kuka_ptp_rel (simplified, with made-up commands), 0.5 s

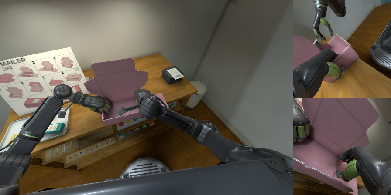R joints 34 15 -56 124 -2 -98 51, 431 -10 891, 23 2 -97, 96 14 23, 39, tips 15 20 124, 21 74 125, 4 74 125, -12 75 122, -28 77 109. L joints 30 43 -28 93 93 -84 -69, 428 202 829, 1 -14 -99, 6 99 -14, 2, tips 17 -43 121, 20 -62 125, 4 -59 124, -12 -57 121, -28 -56 109. Torso joints 397. Base. Head -7 52. Camera 94 -8 1360, 62 -7 -78, -12 -99 0

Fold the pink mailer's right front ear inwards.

R: PTP_REL {A1 -0.31, A2 6.17, A3 16.76, A4 1.55, A5 22.64, A6 -9.87, A7 -8.18}
R: GRIP(39.5)
L: GRIP(0.3)
